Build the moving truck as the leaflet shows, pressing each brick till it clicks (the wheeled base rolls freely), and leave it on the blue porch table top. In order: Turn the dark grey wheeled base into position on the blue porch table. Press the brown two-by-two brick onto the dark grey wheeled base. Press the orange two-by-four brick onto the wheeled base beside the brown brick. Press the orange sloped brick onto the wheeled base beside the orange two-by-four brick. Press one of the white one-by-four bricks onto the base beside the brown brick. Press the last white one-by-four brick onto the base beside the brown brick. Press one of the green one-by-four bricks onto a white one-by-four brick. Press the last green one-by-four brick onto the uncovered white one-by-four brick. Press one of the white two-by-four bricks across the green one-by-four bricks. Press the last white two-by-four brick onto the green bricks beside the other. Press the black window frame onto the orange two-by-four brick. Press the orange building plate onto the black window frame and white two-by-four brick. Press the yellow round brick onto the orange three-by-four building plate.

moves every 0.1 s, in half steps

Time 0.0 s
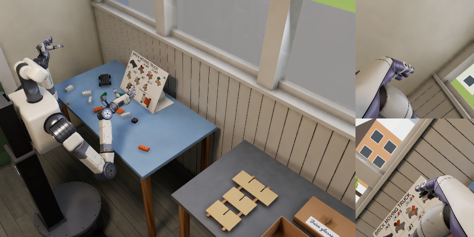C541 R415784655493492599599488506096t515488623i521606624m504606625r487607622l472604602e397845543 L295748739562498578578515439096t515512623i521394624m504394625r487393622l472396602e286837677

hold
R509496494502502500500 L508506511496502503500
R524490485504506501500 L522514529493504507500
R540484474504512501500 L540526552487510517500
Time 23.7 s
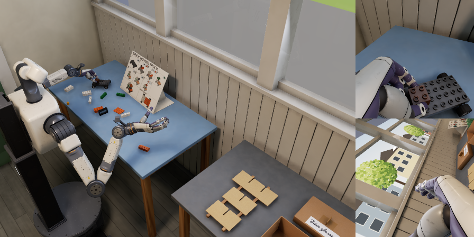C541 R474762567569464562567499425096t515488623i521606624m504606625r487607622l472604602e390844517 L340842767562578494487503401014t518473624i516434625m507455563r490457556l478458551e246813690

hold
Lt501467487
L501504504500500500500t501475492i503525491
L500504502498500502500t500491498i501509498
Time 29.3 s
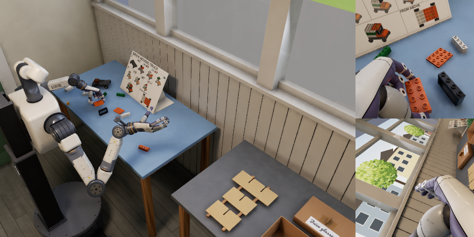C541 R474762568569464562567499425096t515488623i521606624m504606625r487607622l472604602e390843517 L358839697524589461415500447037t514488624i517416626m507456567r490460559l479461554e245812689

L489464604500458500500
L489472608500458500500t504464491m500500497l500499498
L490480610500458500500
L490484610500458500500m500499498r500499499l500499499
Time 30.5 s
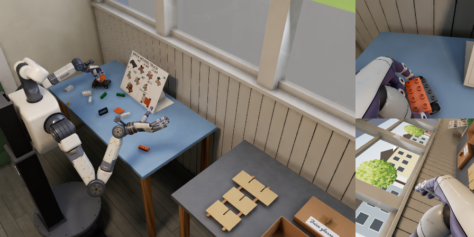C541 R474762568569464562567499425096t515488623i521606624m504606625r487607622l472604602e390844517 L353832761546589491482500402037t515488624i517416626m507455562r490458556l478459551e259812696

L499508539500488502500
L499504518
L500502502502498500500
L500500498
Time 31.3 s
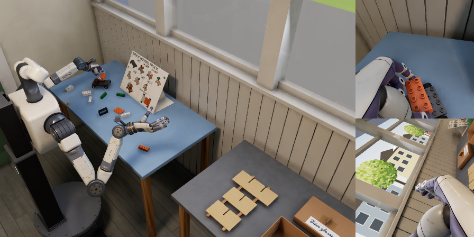C541 R474762568569464562567499425096t515488623i521606624m504606625r487607622l472604602e390844517 L353833766546589495489500401037t517488625i517416626m507455562r490457556l478459551e262813696

L499526496
L500538498
L500536500
L498522500
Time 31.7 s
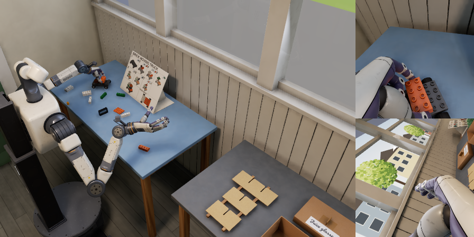C541 R474762568569464562567499425096t515488623i521606624m504606625r487607622l472604602e390844517 L352839765544590496490500400037t517488625i517416626m507455562r490457556l478459551e262815695

L500512500
L500510500
L500508500
hold
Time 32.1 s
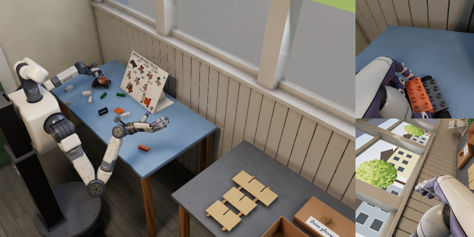C541 R474762568569464562567499425096t515488623i521606624m504606625r487607622l472604602e390843517 L352841765545589496490500400037t518488625i517416626m507455562r490457556l478459551e262815695

L500504500498500500500
Lt501464491
hold
hold
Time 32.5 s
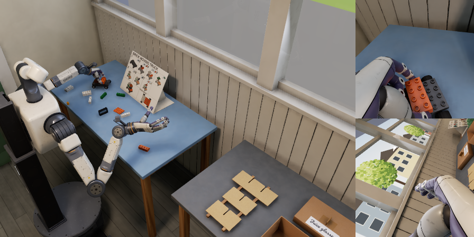C541 R474762568569464562567499425096t515488623i521606624m504606625r487607622l472604602e390844517 L352841765545589496490500400037t517488625i517416626m507455562r490457556l478459551e262815695

L500500500500504500500
L500496500500508500500
L498494500
hold
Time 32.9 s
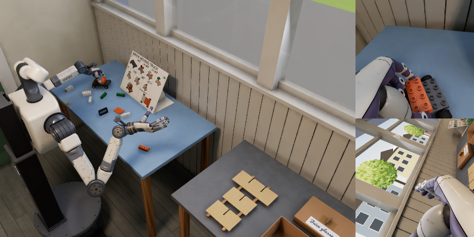C541 R474762568569464562567499425096t515488623i521606624m504606625r487607622l472604602e390844517 L352841765544589494487500401037t516488625i517416626m507455562r490457556l478459551e262815695

L498498500
hold
L500506500
L500508500
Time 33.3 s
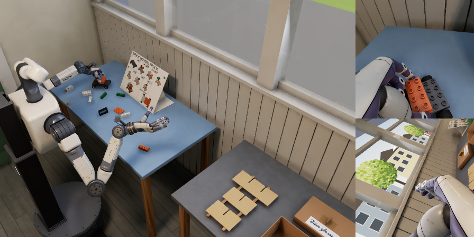C541 R474762568569464562567499425096t515488623i521606624m504606625r487607622l472604602e390844517 L352841765544589494487500401037t516488625i517416626m507455562r490457556l478459551e262815695

hold
hold
hold
L500500500
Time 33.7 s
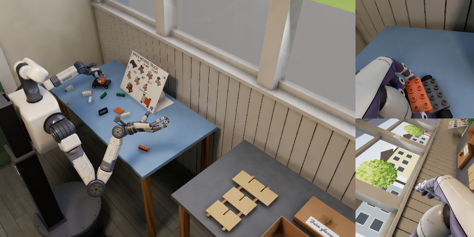C541 R474762568569464562567499425096t515488623i521606624m504606625r487607622l472604602e390843517 L352841765545589494487500401037t516488625i517416626m507455562r490457556l478459551e262815695

L500496500
L502496500500498500500
L504496499500498500500
hold
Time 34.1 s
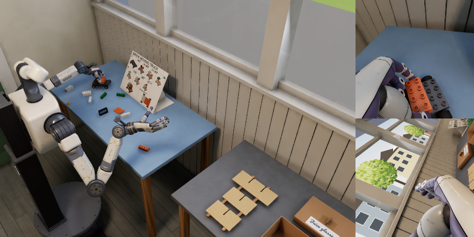C541 R474762568569464562567499425096t515488623i521606624m504606625r487607622l472604602e390844517 L352840765544589494488500401037t516488625i517416626m507455562r490457556l478459551e262815695

L500500500
L500506500
L500508500
hold
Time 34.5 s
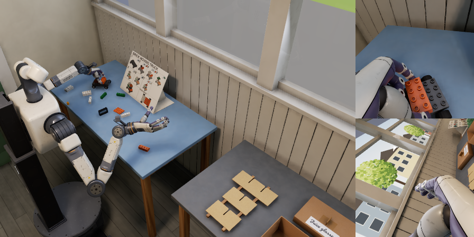C541 R474762568569464562567499425096t515488623i521606624m504606625r487607622l472604602e390844517 L353841765544589494488500401037t516488625i517416626m507455562r490457556l478459551e262815695

L500504500
hold
hold
hold
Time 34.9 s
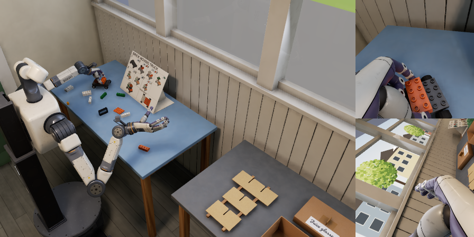C541 R474762568569464562567499425096t515488623i521606624m504606625r487607622l472604602e390843517 L352841765544589494488500401037t516488625i517416626m507455562r490457556l478459551e262815695

L500508500
L500514500
L500520500
L498524500
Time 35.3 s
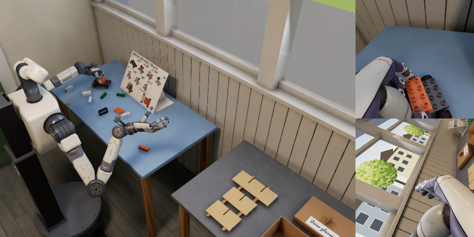C541 R474762567569464562567499425096t515488623i521606624m504606625r487607622l472604602e390843517 L353841765545589495488501401037t517488625i517416626m507455562r490457556l478459551e262815694

L498526500498500502500
L500528500
L500530500
L500532500
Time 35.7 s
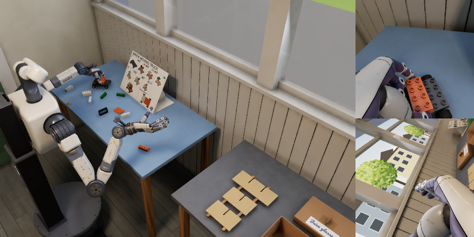C541 R474762567569464562567499425096t515488623i521606624m504606625r487607622l472604602e390844517 L353842765545589495487501401037t518488624i517417626m507455562r490457556l478459551e262816694

hold
L500532500
hold
hold
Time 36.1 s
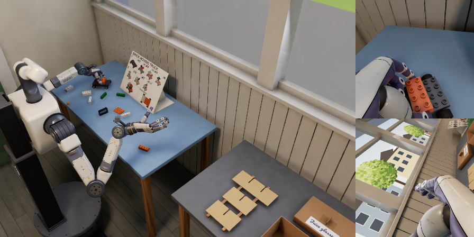C541 R474762567569464562567499425096t515488623i521606624m504606625r487607622l472604602e390844517 L353842765545589495487501401038t518488624i518417626m507455562r490457556l478459551e262816694

hold
L500506502498500502500t499472495i500528495
L500506500t500490499i500510499
L500506500498500502500t500501500i500499500
